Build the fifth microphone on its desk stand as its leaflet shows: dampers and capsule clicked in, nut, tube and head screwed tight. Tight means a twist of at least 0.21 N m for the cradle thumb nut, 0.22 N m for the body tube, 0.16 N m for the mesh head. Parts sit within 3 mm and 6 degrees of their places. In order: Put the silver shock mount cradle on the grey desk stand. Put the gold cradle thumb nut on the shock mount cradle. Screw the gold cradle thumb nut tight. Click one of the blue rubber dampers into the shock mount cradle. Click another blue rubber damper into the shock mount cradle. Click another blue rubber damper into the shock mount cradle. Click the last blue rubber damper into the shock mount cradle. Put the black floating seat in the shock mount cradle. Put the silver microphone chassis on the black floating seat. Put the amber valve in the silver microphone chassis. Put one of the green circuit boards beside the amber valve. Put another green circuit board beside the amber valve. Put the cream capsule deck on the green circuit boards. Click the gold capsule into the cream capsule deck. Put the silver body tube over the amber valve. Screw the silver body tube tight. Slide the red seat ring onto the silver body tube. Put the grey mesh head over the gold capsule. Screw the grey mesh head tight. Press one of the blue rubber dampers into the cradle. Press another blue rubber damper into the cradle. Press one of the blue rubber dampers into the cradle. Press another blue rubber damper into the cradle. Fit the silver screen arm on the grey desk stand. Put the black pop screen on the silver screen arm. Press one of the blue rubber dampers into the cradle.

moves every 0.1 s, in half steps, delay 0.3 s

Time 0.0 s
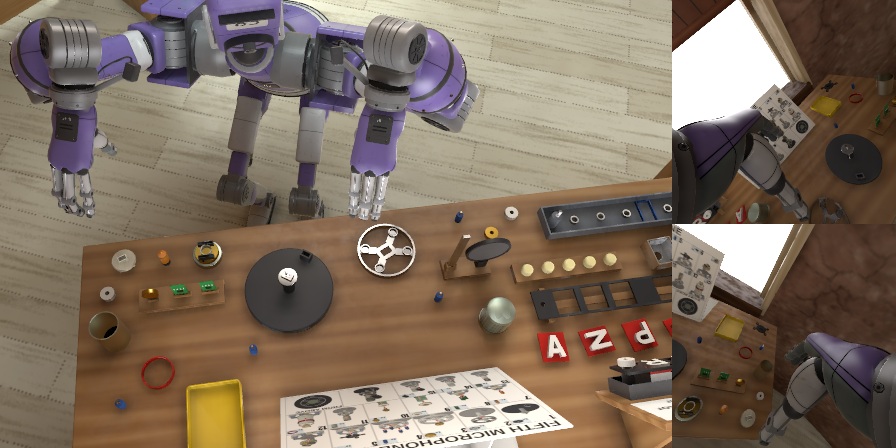C564 R409710372500600500482500402096t515488623i521606624m504606625r487607622e374715431 L516702368500600500519500598096t515512623i521394624m504394625r487393622e556714417

hold
R500496500 L500496500
R501486502e499484507 L501486502e499488503
R502474504e500470512 L500474504e500476504
R500460504e500456513 L500462504e500464504
R499456503e502452512 L499456503e498456505
R500448500498500501500e505444513 L500448500e494450506
R500440500e510440515 L500440500498500501500e489446504
R500446500e508446511 L500446500e490452503
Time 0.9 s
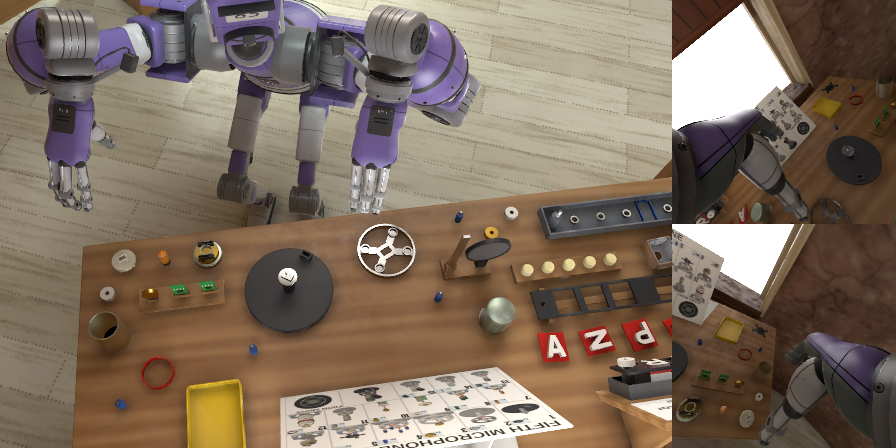C564 R409704373500600500482500402096t515488623i521606624m504606625r487607622e375706434 L516696369500600500518500598096t515512623i521394624m504394625r487393622e556707418

R500454500e507452508 L500454500e495458503
R502458499e504454507 L500458500e495458503
R500456500e505454509 L499456498e495456503
R500456500e505454509 L500456500e496456505
R499456498e507454508 L500456500e495456503
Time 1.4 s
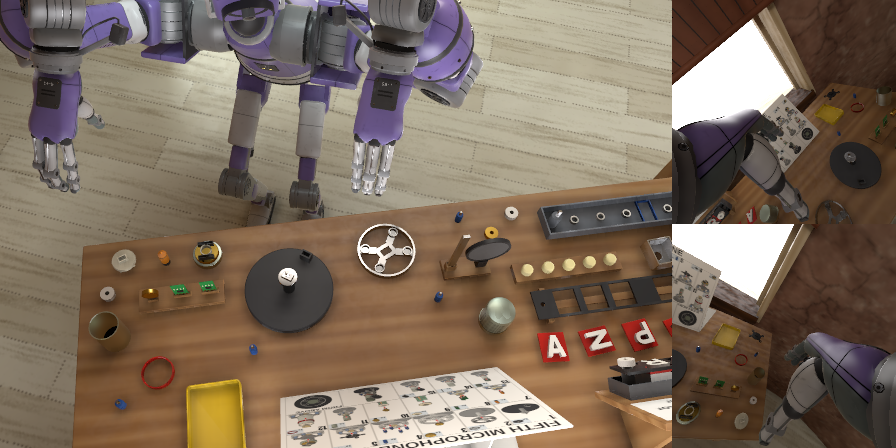C564 R409691373500600499482499402096t515488623i521606624m504606625r487607622e376695436 L516684369499600499519501598096t515512623i521394624m504394625r487393622e554697419

R499458498e504456507 L500458500e495458503
R500460500e504458507 L500458500e495458503
R500458500e504456507 L500458500e495458503
R500458500e506456506 L500460500e495458503
R500458500e506456506 L501460497e496458505
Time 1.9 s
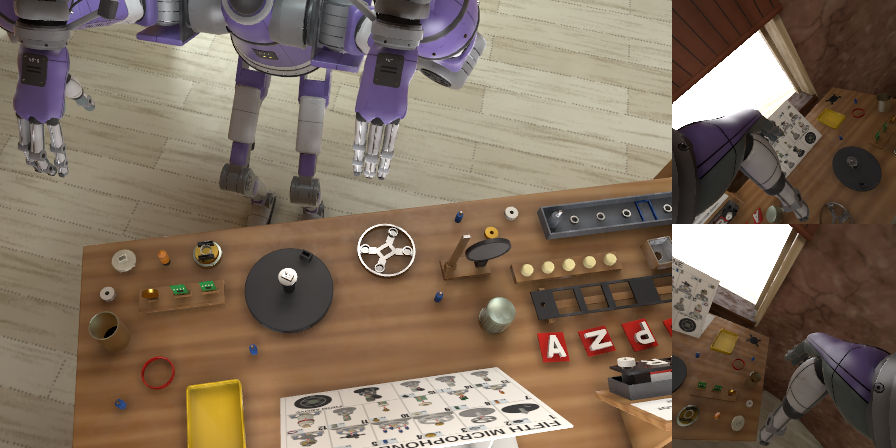C564 R409680373500600499482499402096t515488623i521606624m504606625r487607622e378683438 L516672369499600499519501598096t515512623i521394624m504394625r487393622e552685420

R500462500e503460505 L501462497e496462502
R500458500e506456506 L500458500e495458503
R499462498e503458505 L500462500e496460502
R499464498e503458505 L499462498e496460502
R499470498e498462505 L499470498e501466502
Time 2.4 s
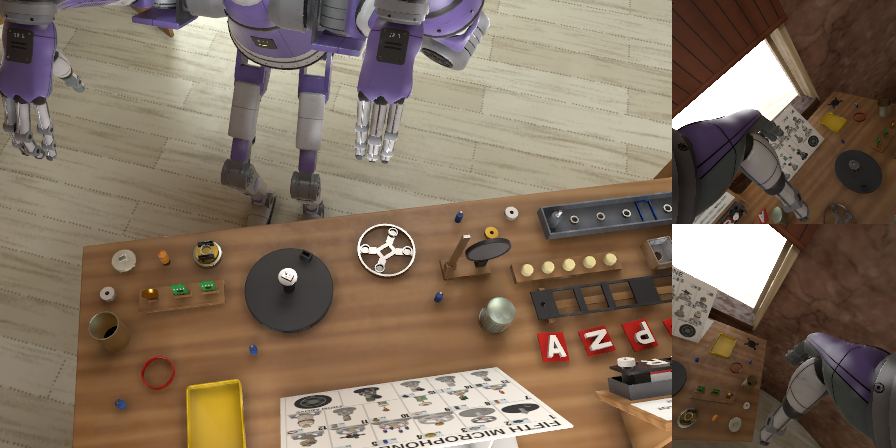C564 R409669373500600499482499402096t515488623i521606624m504606625r487607622e379672440 L516661368499600499519501598096t515512623i521394624m504394625r487393622e551675421

R499480498502500499500e497472504 L499480498502500499500e503474501
R501494497e498486501 L501492497
R501500497
L499502498
hold
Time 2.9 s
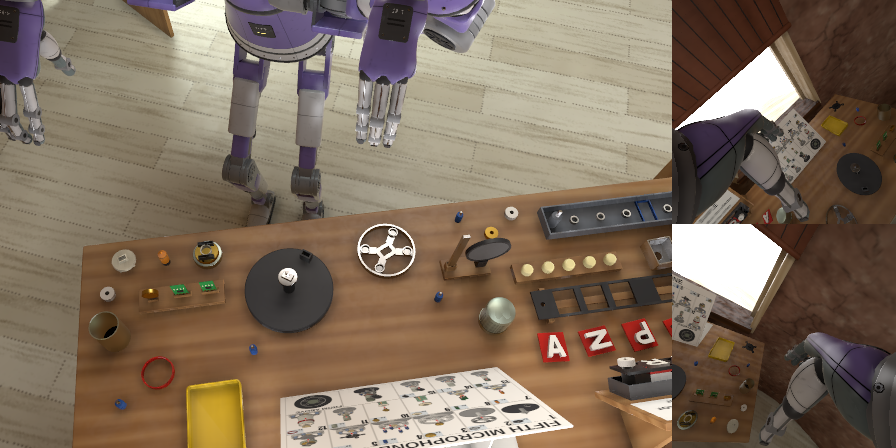C564 R409661372500600500482500402096t515488623i521606624m504606625r487607622e379661441 L516653368500600500519500598096t515512623i521394624m504394625r487393622e551665421

hold
hold
B503499507
B508499522
B514498540
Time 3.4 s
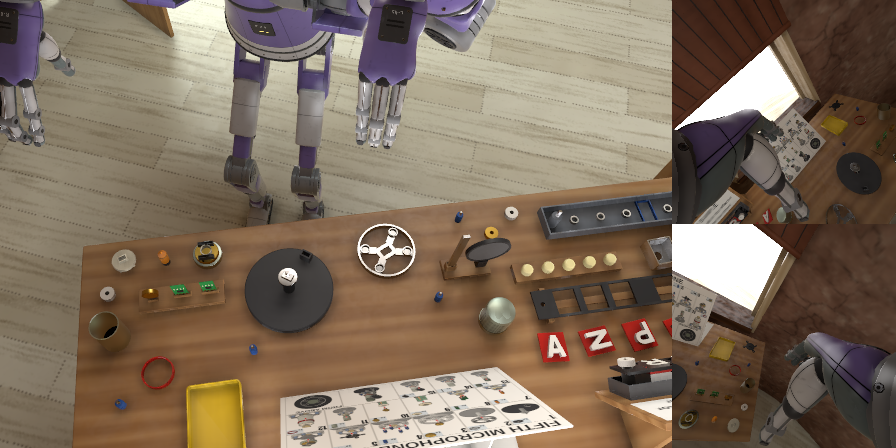C564 R409661372500600500482500402096t515488623i521606624m504606625r487607622e379662441 L516653368500600500518500598096t515512623i521394624m504394625r487393622e551666421

B520497555
B524496565
B525496569
B524497567
B521497560
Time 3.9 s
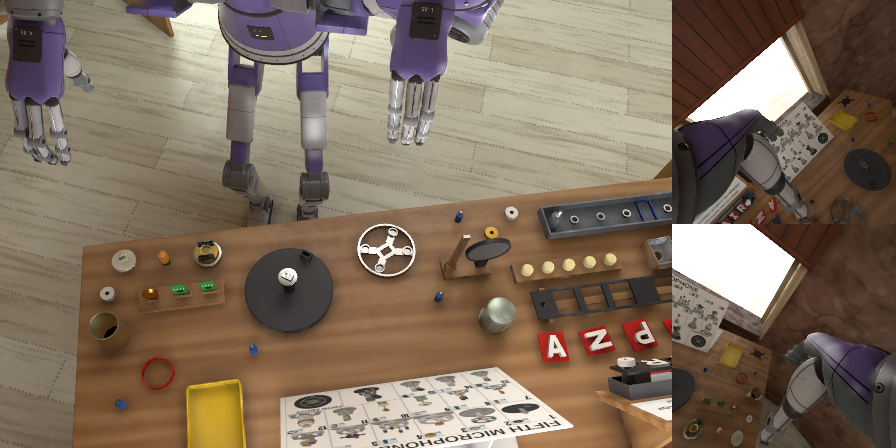C564 R421661362500600500492500400096t515488623i521606624m504606625r487607622e384662428 L528653369500600500509500600096t515512623i521394624m504394625r487393622e557666425

B517497547
B511498531
B504500512
hold
hold
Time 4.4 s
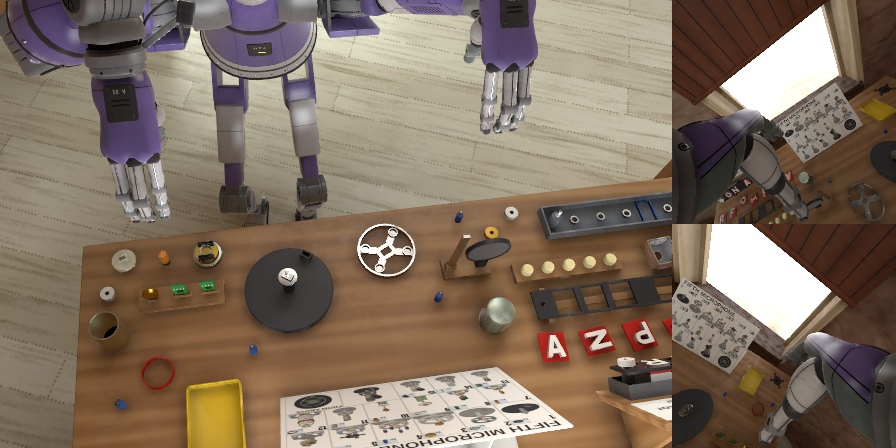C564 R451661344500600500514500401096t515488623i521606624m504606625r487607622e400662400 L554653373500600500486500599096t515512623i521394624m504394625r487393622e569666435

hold
hold
hold
hold
hold
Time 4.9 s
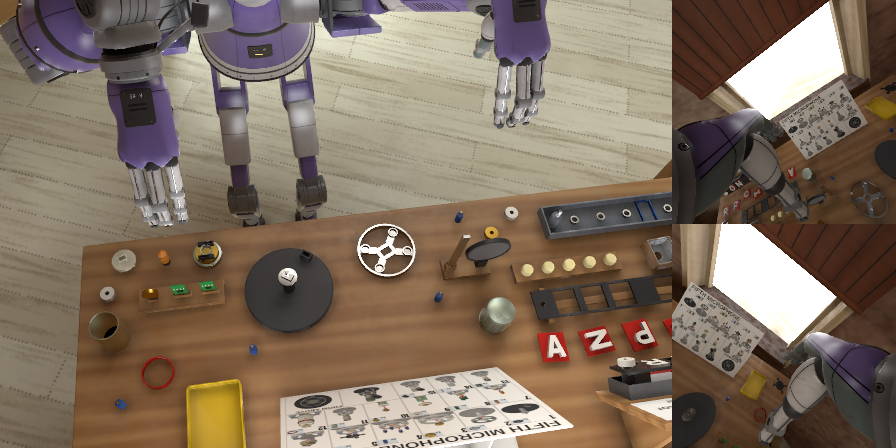C564 R454661343500600500516500401096t515488623i521606624m504606625r487607622e402662398 L556653375500600500484500599096t515512623i521394624m504394625r487393622e571665437

R502500499
R506504499502498495500
R518508499503496485500
R530512502504494475500
R543514504507494467500e485520493
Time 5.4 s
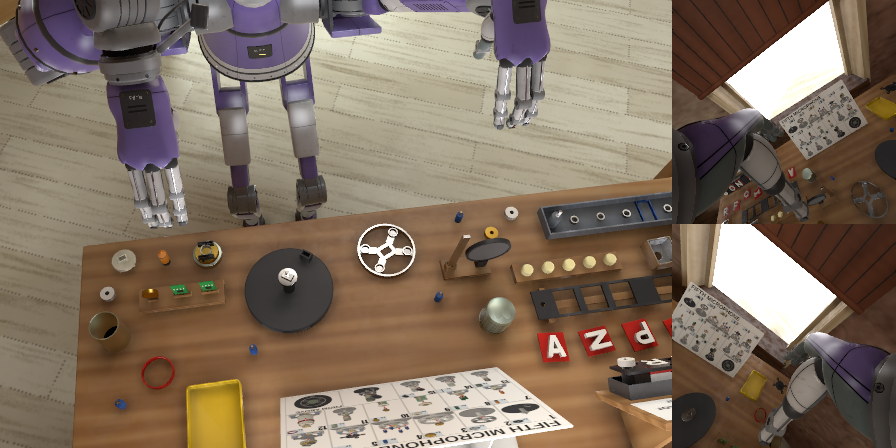C564 R454661343500600500516500401096t515488623i521606624m504606625r487607622e402662398 L556653375500600500484500599096t515512623i521394624m504394625r487393622e571665437

R555516509513492457500e480524493
R562512518519492447500e476532490
R566504525526492436500e474546487
R567492534534494424500e466550489
R563478545545494416500e463554491
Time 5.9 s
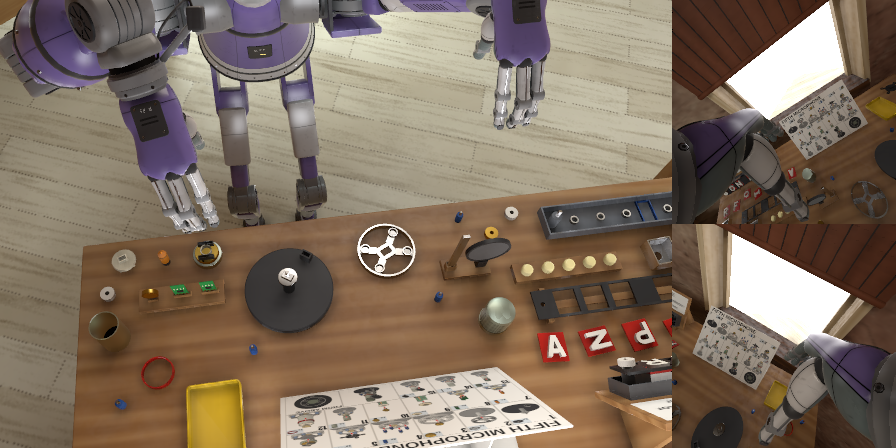C564 R464664344524597507521501402096t515488623i521606624m504606625r487607622e399666396 L556653375500600500484500599096t515512623i521394624m504394625r487393622e571665437

R552458554557496412500e460558494
R534438554572496406500e458562498
R509420550584496404500e454568503
R481408540595494403500e451570506
R450402525608490402500e450574513
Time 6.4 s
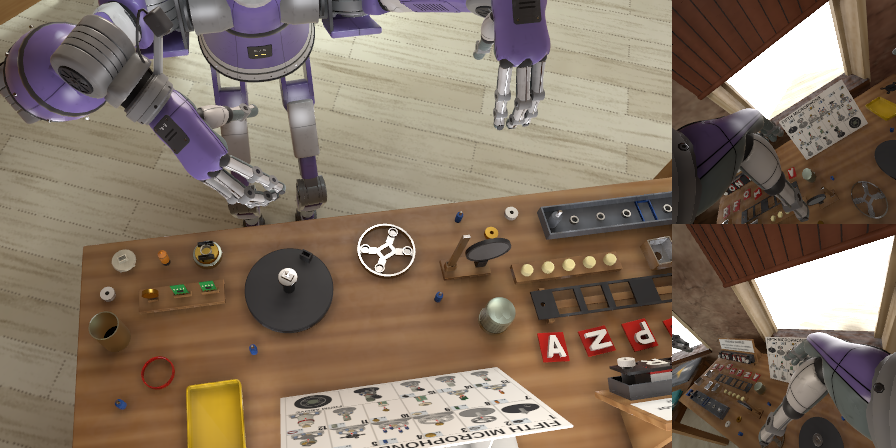C564 R482659355575555536532517407096t515488623i521606624m504606625r487607622e391679393 L556653375500600500484500599096t515512623i521394624m504394625r487393622e571666437

R421410502617486406500e454572516
R398422480627480408500e450570525
R385450456630476413500
R375474438633474414500
R377512426635470417500
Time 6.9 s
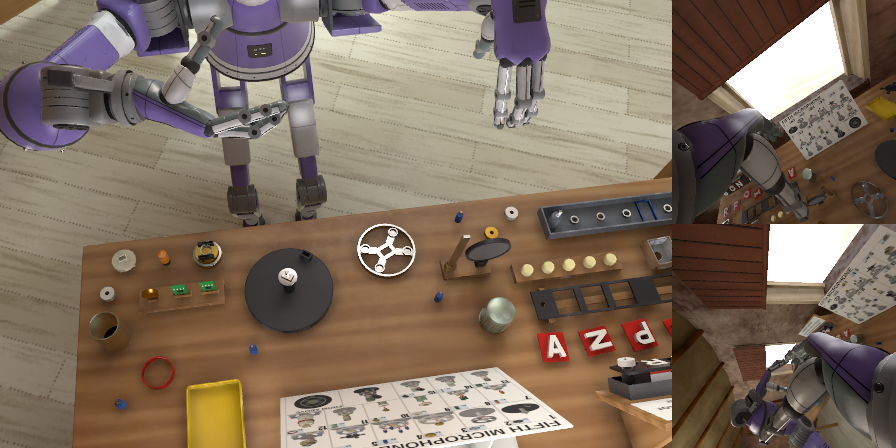C564 R472630363569437535570549448096t515488623i521606624m504606625r487607622e377699397 L556653375500600500484500599096t515512623i521394624m504394625r487393622e571666437

R384550417638468418500
R402584421632470421500
R419616430632474424500
R434644445632478425500
R453658469625484432500e465522549
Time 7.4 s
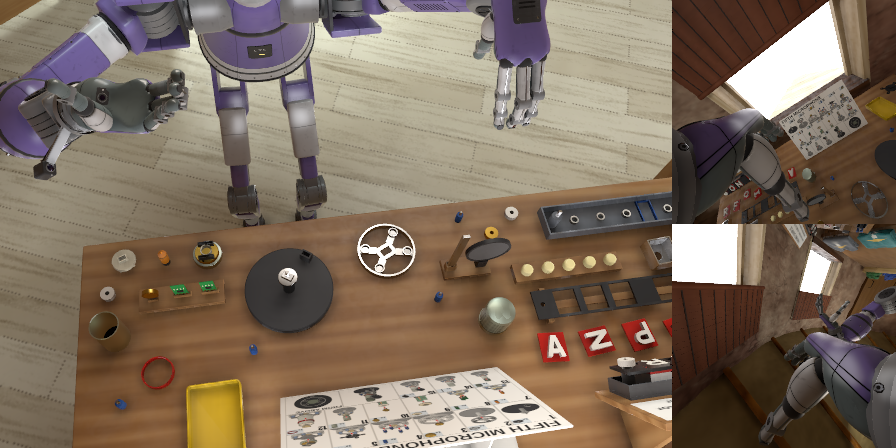C564 R442628344514414451599512508096t515488623i521606624m504606625r487607622e366710406 L556653375500600500484500599096t515512623i521394624m504394625r487393622e571665437

R467670490620490437500
R479672511615498444500
R483664532608504452500
R488654550602508461500e475496538
R491638562593512470500e481496531
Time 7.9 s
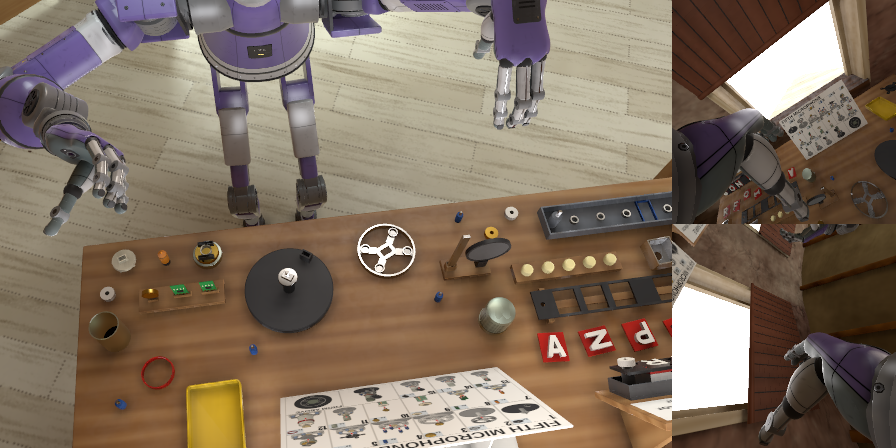C564 R426673331500517401579439490096t515488623i521606624m504606625r487607622e355717421 L556653375500600500484500599096t515512623i521394624m504394625r487393622e571665437

R493624570585514476500e485496527
R494602572573514483500e487494523
R493586570564514488500e488494520
R492566561553512492500e492494514
R494548551540510494500e493494513
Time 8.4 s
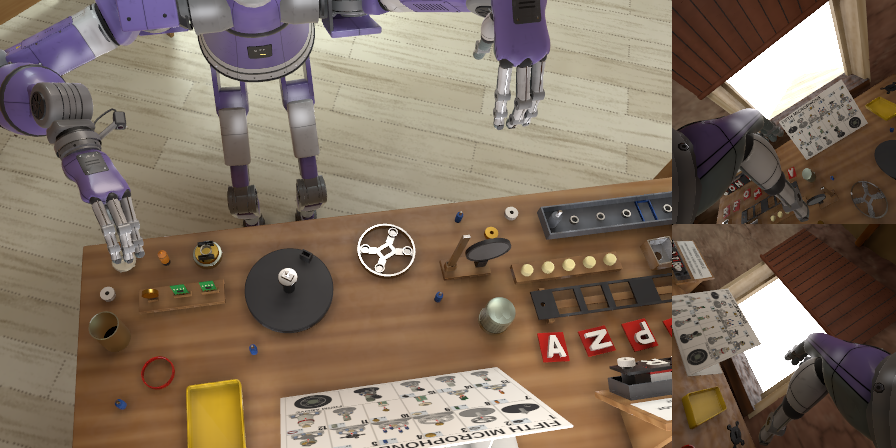C564 R424712347508583445557451434096t515488623i521606624m504606625r487607622e350715429 L556653375500600500484500599096t515512623i521394624m504394625r487393622e571665437

R494534540530508497500
R497522524520506498500
R500510512
R499502503503500501500
hold
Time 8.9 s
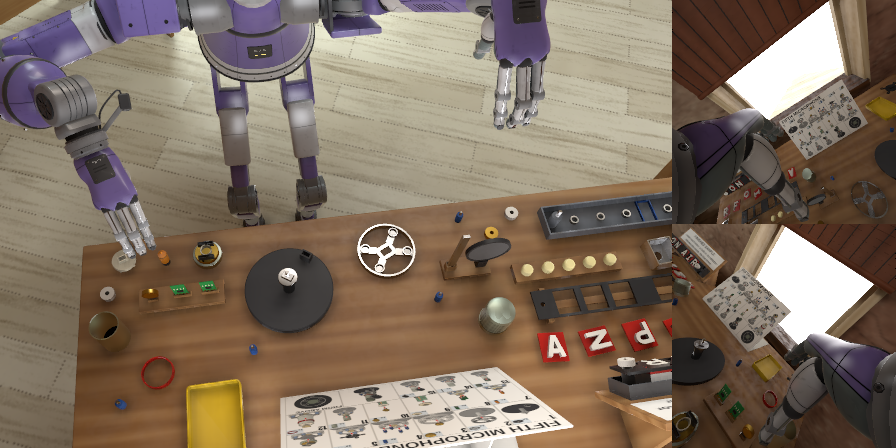C564 R422726361510597478548476415096t515488623i521606624m504606625r487607622e348714432 L556653375500600500484500599096t515512623i521394624m504394625r487393622e571665437

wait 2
Lt500502500i500497499m500499500
Lt500508496i500490495m500494497r500497499
Lt500516491i500484490m500490493r500492495
Lt503520487i500480486m500482487r500482488
Lt500516487m500482486r500481486
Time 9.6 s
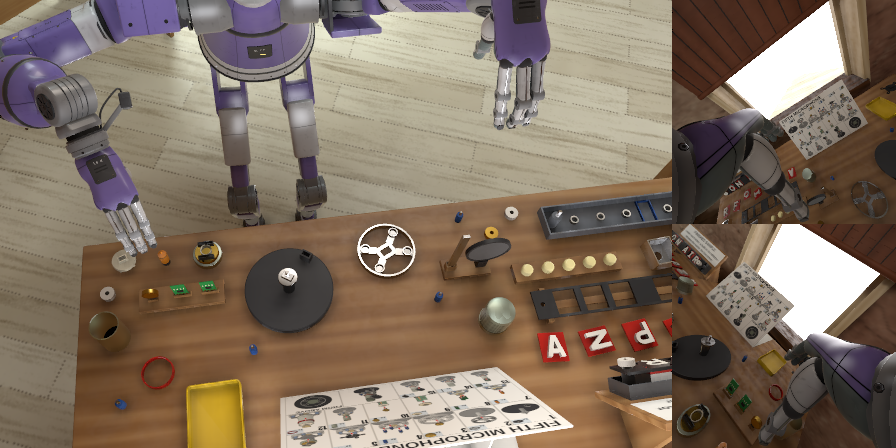C564 R422727363510598482547479414096t515488623i521606624m504606625r487607622e348714432 L556653375500600500484500599096t515513623i521394624m504394625r487393622e571665437

Lt501509491i500491491
Lt498504496m500493495r500493493
Lr500497497
hold
hold
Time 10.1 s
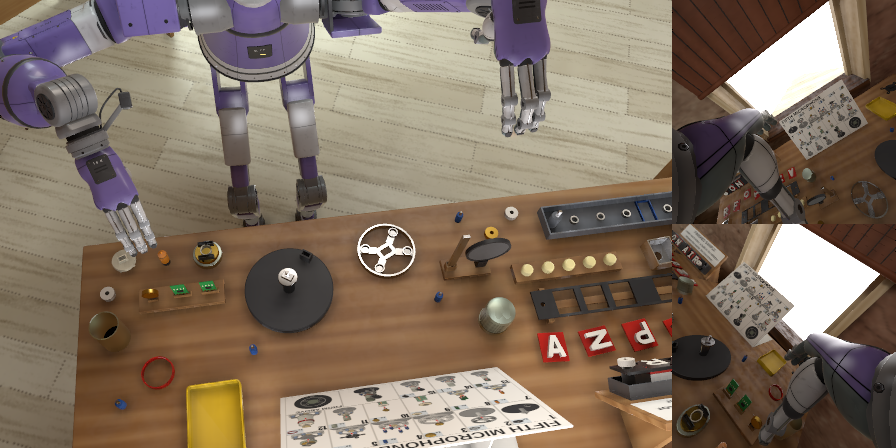C564 R422727363510598482547479414096t515488623i521606624m504606625r487607622e348714432 L556653375500600500484500599096t516535608i521372609m504372610r487373608e571665437

Ri501500500r500487501
Ri502500500m501500500r500460494
Ri502500500m502500500r502439468
Rm502500500r503449451
Rr503476453
hold
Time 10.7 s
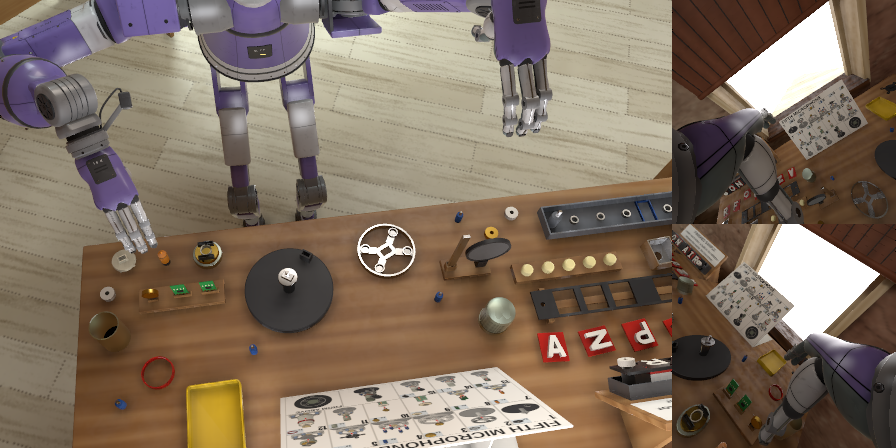C564 R422727363510598482547479414096t515488623i522605624m504606625r487589622e348714432 L556653375500600500484500599096t515537607i521371607m504369608r487370605e571665437

hold
Rt500501500i501497501m500499500 L491524500t501499500i500501501m500502501r500501501
Rt500506501i501490501m500493500 L483552502500502500500t501495504i500505504m500506504r500504504e530530518
Rt500512501i500485501m500488500 L476584502500504500500e542544527
R501500502t500515501i500488500m500488500 L470602503500506500500i500504504m500505504r500505504e543558524
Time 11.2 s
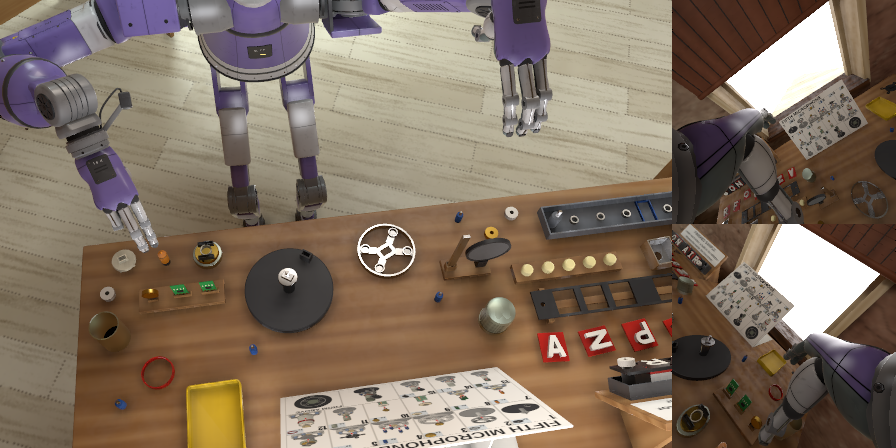C564 R422727363510598482547479414096t515488623i523606624m506606625r490540567e348714432 L556653375500600500484500599096t515537607i521371607m504369608r487370605e571665437

Rt500513500i500489500m500488500 L465616503501506502500t499497503i500503504m500504504r500505504
Rt500512500i500489500m500488500 L463618504501508502500i500504503
Rt500514500i500488500m500488500 L463620504501508502500t500497502m500502502
Rt500513500i500489500m500488500 L463616504501508502500t500498502i500502501m501500500r500501501
Rt500510500i500495500m500488500 L463622504501508502500t500497501i500504502m500502500e524550528
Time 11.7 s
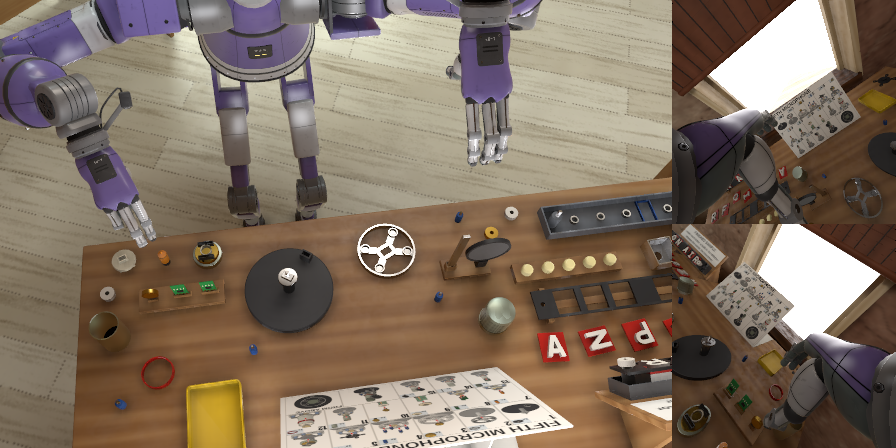C564 R422727363510598482547479414072t515504624i524589626m506592625r490540566e348714432 L549674375501600500488500599096t515531611i521376612m504376614r487376610e580678441

Rt500502500i500495500m500495500 L465620503500510500500t500501499i500500501m500501500e519548522
Rt500502500m500496500 L470620503500510500500t500499500i500501500
L476624502501510502500t500492505i500504502m500503502
Rt501512498i499494499m500493498r500500498 L482620501501508502500t500483508i500510504m500506502
Rt500501500i500499500m500499500r500500499 L485624501500508500500t500482508i500510504
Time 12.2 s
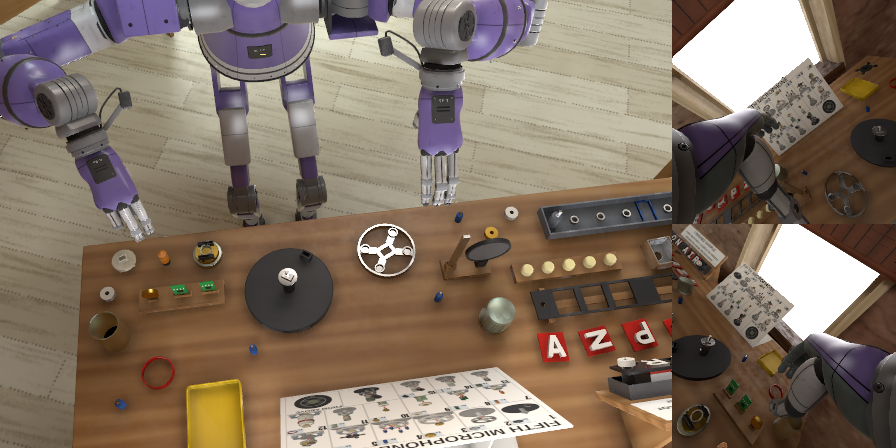C564 R422727363510598482547479414040t515519624i524574626m506574625r490540566e348714432 L539709376501600500497500600096t515528613i521380615m504379615r487378612e587695448

Rt500499500i500501500 L488626502500508500500t500507496i500495498m500497499
Rr500500501 L492622502498508501500i500490496
L494626501498508501500e503536519
L496624500500508500500e500536512
L496624500500508500500e497538506
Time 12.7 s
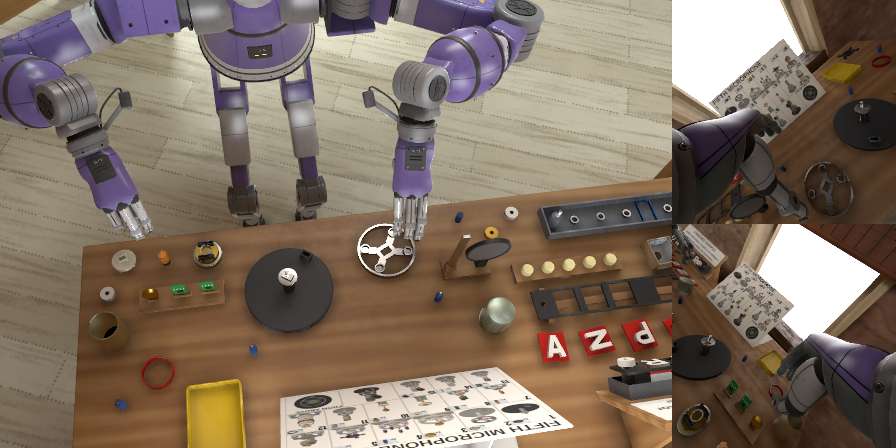C564 R422727363510598482547479414033t515523624i523571625m506571625r490540565e348714432 L535737376501600500503500600096t515514620i521388618m504383617r487378612e589705452

L498618501500506500500e496538505
L500598500500504500500e496532502
R500500500 L500570500
L500538500498502501500
hold
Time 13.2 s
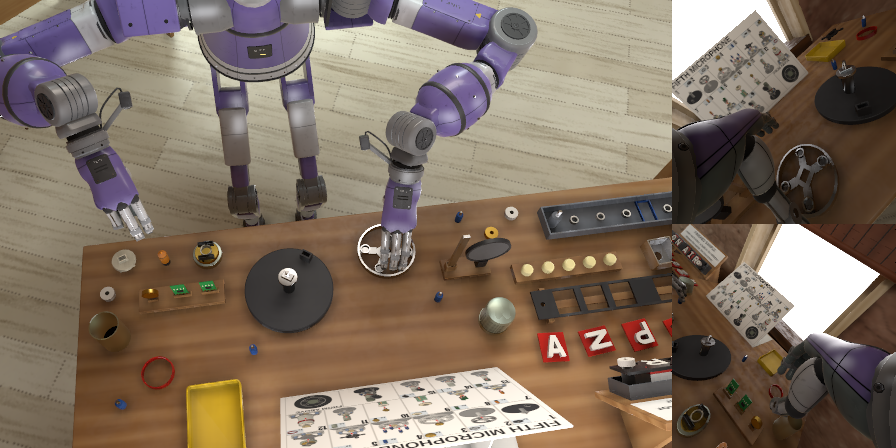C564 R422727363510598482547479414036t515521624i524572625m506572625r490540566e348714432 L533769377500600500510499599096t515527614i521379615m504379616r487378612e589715455

hold
hold
hold
hold
hold
L499516498
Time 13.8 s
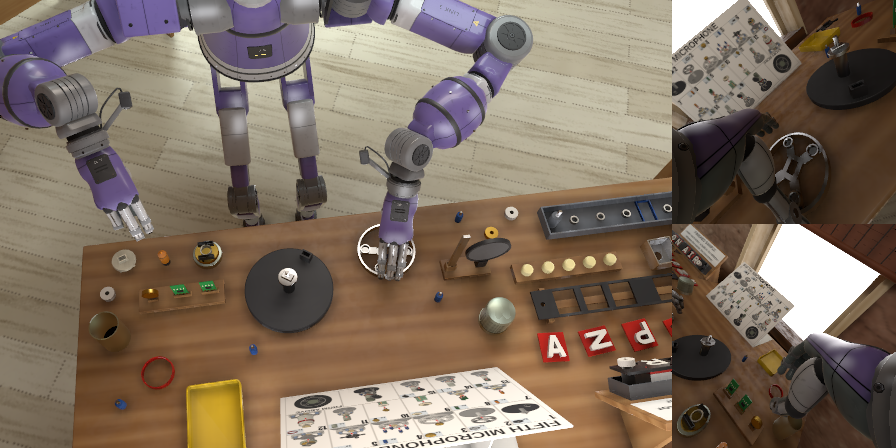C564 R422727363510598482547479414036t515521624i524572625m506572625r490540566e348714432 L533779377500600500512500599096t515527614i521379615m504379616r487378612e588718455

L499532498
L499534498
L500526500500498500500
L500514500
L500506500
hold
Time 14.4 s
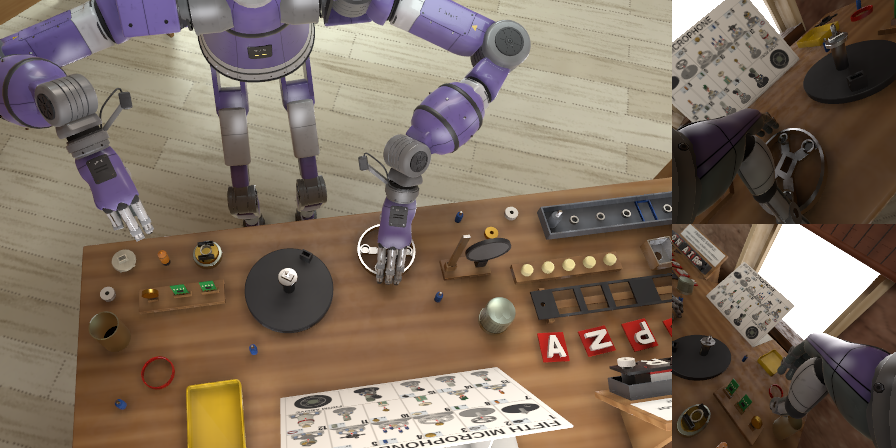C564 R422727363510598482547479414036t515521624i524572625m506572625r490540566e348714432 L533784376500600500511500599096t515527614i521379615m504379616r487378612e587721454

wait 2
Lt500496503i500506504m500504503r500505504
Lt500495504
Li500506504m500504503r500506504
Lt500497501i500505503m500504503r500506504
Li500505503m500504503r500506503
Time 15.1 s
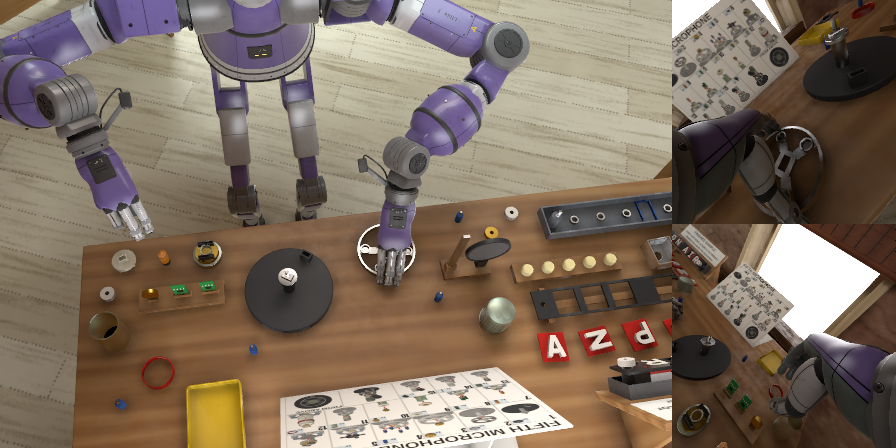C564 R422727363510598482547479414036t515521624i524572625m506572625r490540566e348714432 L533785376500600500511500599096t515525616i521383618m504382618r487382615e587721454

Lt500498500i500501500m500505503r500506503
Lt500497502m500505503r500506503
Lt500502499m500505503
Lt500502499i500499500m500505503r500504502
Li500498500m500507503r500505501
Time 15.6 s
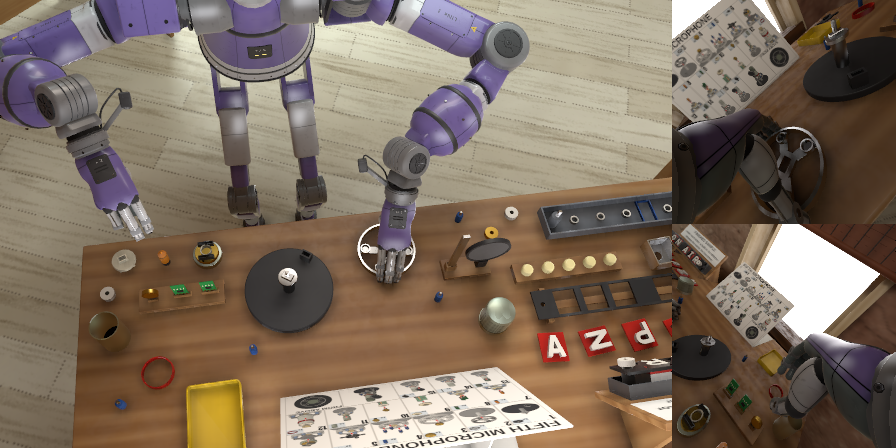C564 R422727363510598482547479414036t515521624i524572625m506572625r490540566e348714432 L533785376500600500511500599096t515521618i521387620m504387622r488390619e587721454

Lm500507502r500505500
Li500500499m500508501r500499500
hold
Lm500502500
Lt500493503i500506503m500503501r500501500
Lt500485505i500510504m500506501r500503501
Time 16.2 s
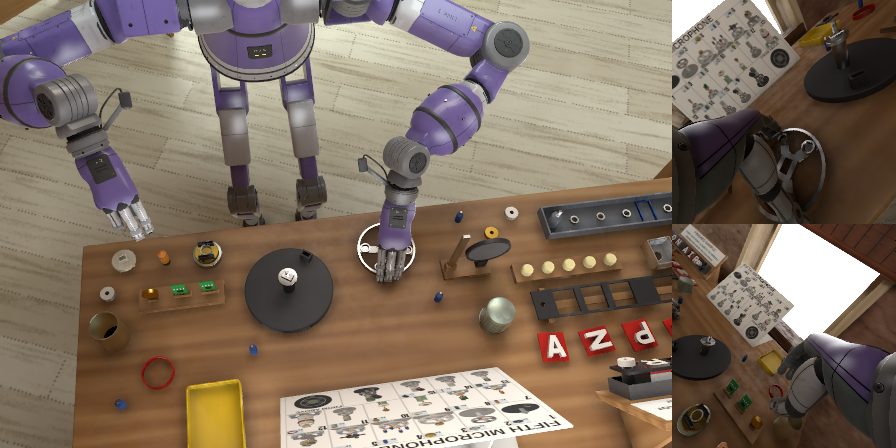C564 R422727363510598482547479414036t515521624i524572625m506572625r490540566e348714432 L533785376500600499511501599096t515523617i521386619m504391624r487394621e587721455

Lt500480506i500513505m500509502r500503501
Lm500511502r500504501
L500496500t499485504
L500480500t498485504m500512502
L494454497500508500500r501505501
L485426493500522500500t496486503
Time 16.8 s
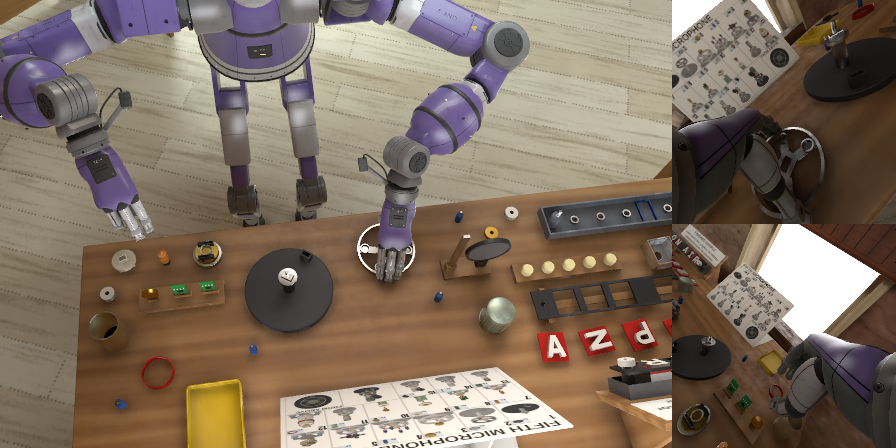C564 R422727363510598482547479414036t515521624i524572625m506572625r490540566e348714432 L533785376500600500511500599096t516518620i521389621m504390624r487393622e587721455

L464412483500538500500
L436414471500550500500e487470450
L410426460500560500500
L394446455500566500500t495487503m501513502
L388464454500568500500
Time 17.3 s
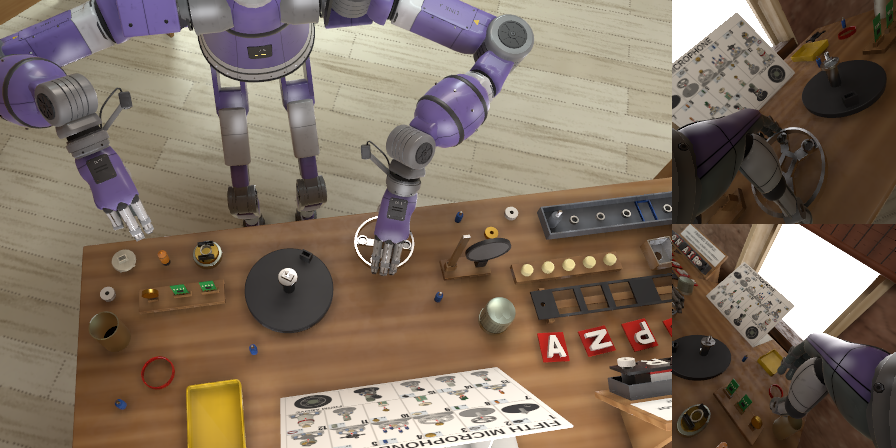C564 R422727363510598482547479414036t515521624i524572625m506572625r490540566e348714432 L530772375500600500525500597096t517518620i521389621m504390624r487393621e588716453

L385472451500568500500
L386478453500562500500
L389484456500554500500e414498410
L412496464498542501500e423498430
L438510474498528501500t497488503i498511504r501506501
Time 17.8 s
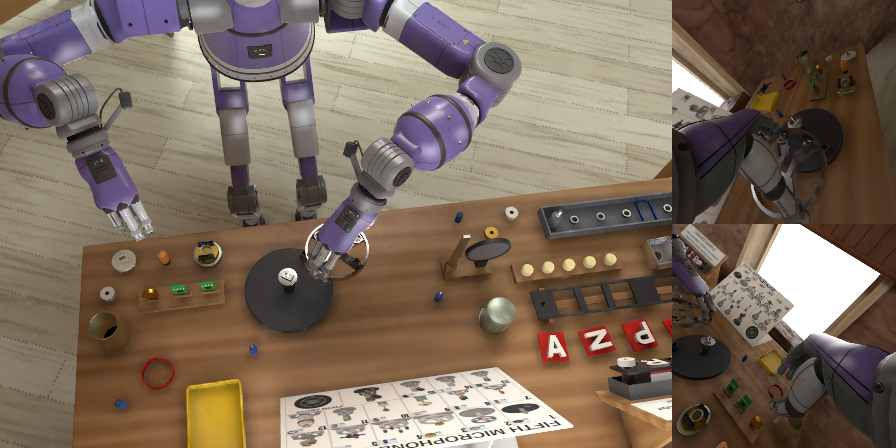C564 R422727363510598482547479414036t515521624i524572625m506572625r490540566e348714432 L504759364500600501573499568096t515519620i522389621m504390624r487393621e576714430

L469514485498512501500
L488510495
hold
hold
hold
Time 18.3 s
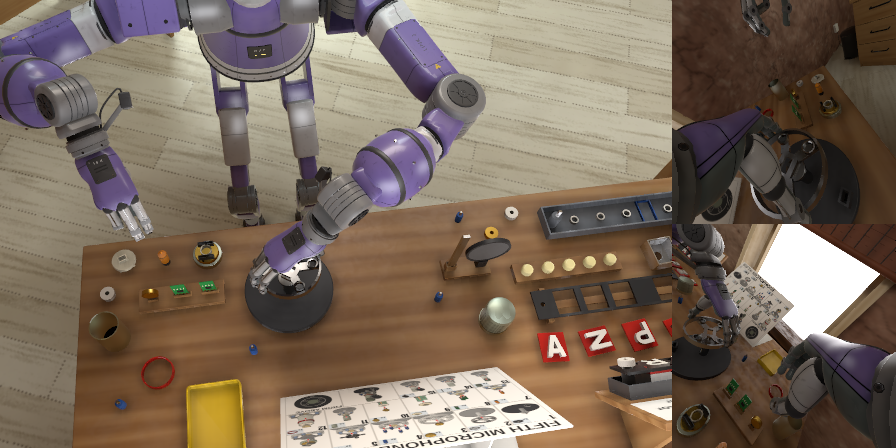C564 R422727363510598482547479414036t515521624i524572625m506572625r490540566e348714432 L484758355500600501592499540096t515519620i521390621m504390624r487394621e559715414

hold
Lt497488502i499510502
hold
hold
hold
Lt496489502r501507502
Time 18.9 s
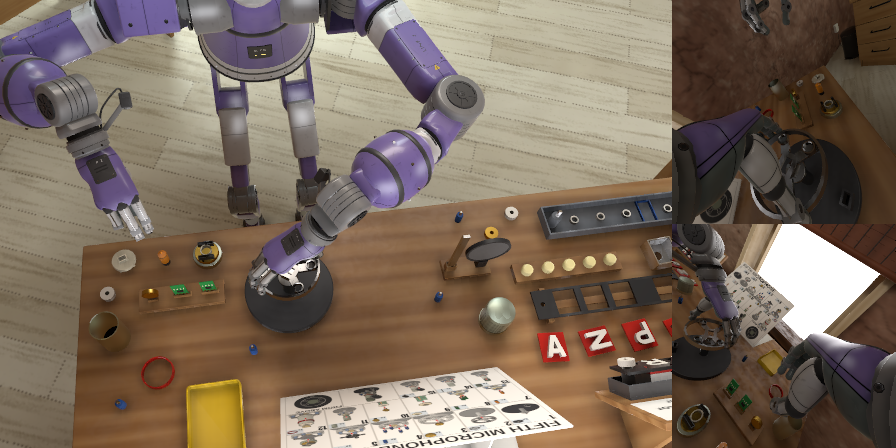C564 R422727363510598482547479414036t515521624i524572625m506572625r490540566e348714432 L483759355500600500591500540096t515519620i521390621m504390624r487394621e559715414

L500502500
L499506498503502501500
L499510498505502502500
L499510498
L499510498504500503500
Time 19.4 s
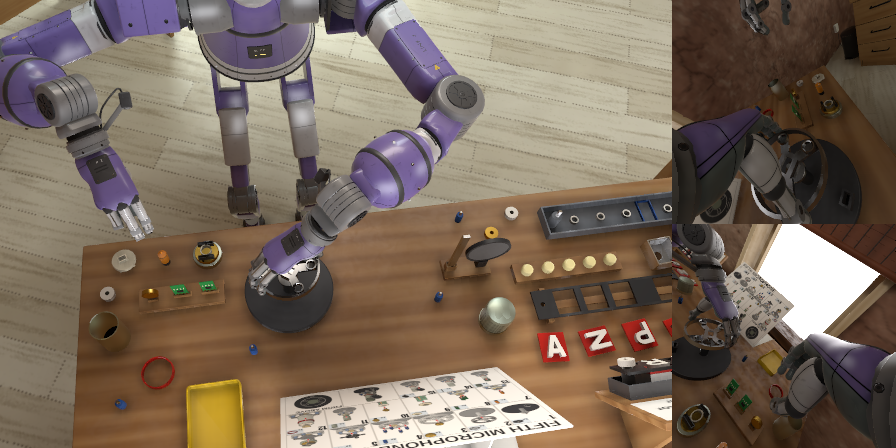C564 R422727363510598482547479414036t515521624i524572625m506572625r490540566e348714432 L483759355500600500592500540096t515519619i521390621m504390624r487394622e559715414

L500512500
L500512500503500501500
L502512499
L499512498503500501500
L500512500
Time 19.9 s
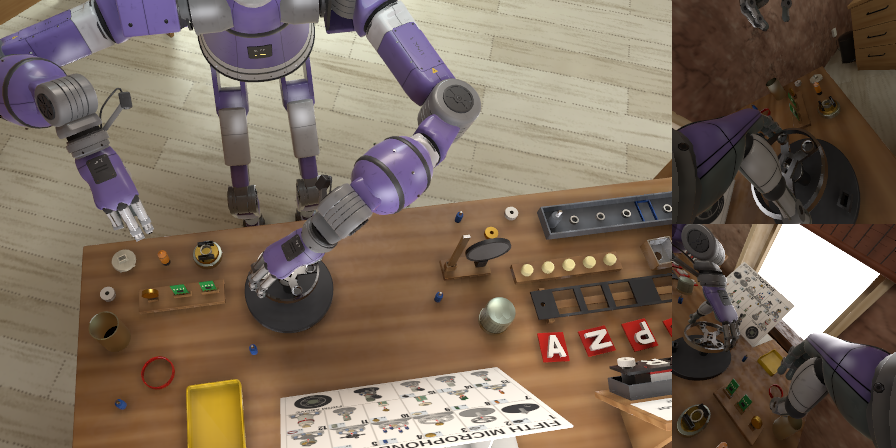C564 R422727363510598482547479414036t515521624i524572625m506572625r490540566e348714432 L483762355498600504592500539096t515519619i521390621m504390624r487394622e557717414

L500510500
L500510500
L500512500
L500510500t497489503i498510503m501513502r502507502
hold
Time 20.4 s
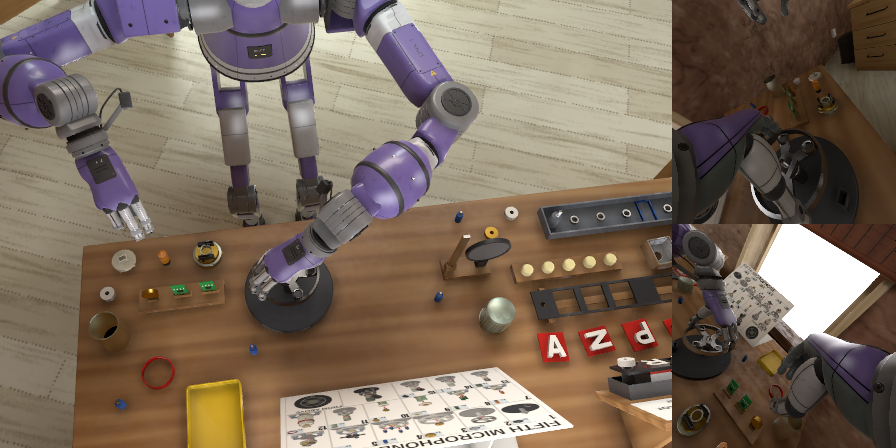C564 R422727363510598482547479414036t515521624i524572625m506572625r490540566e348714432 L483765355498600505592500539096t515519619i521390621m504390624r487394622e557719414

L500500500
Li498509503r502505501
hold
hold
hold
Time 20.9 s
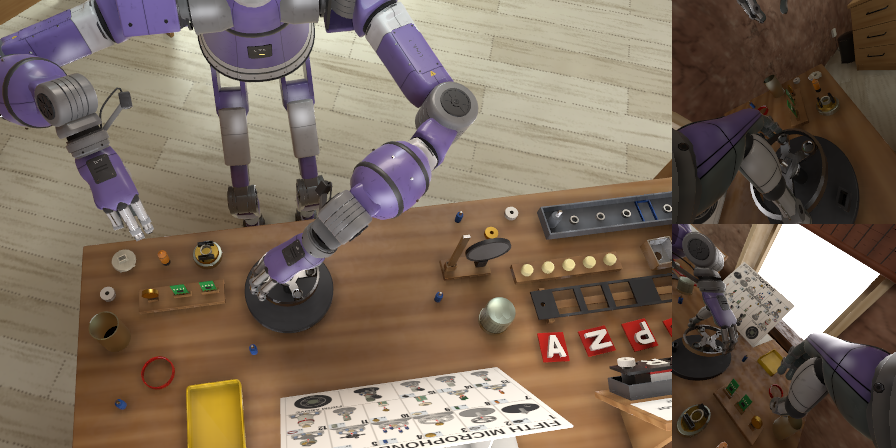C564 R422727363510598482547479414036t515521624i524572625m506572625r490540566e348714432 L483766355498600505592500539096t515520619i521390621m504391624r487395622e557719414

hold
Lt498493502i499506502m501508502r501504501
Lt500499500i500501500m500501500r500501500
Lt500501500i500499500m500499500r500499500
Lt500501499i500498499m500499499r500498499
Lt500502499i500498499m500498499r500498499
Lt500502498i500498498m500498498r500497498
Lt500505496i500493495m500490493r501491495
Lm500492493r501491494
Lt497502498i500496497m500494495r500491494
Lt500500499m500499499
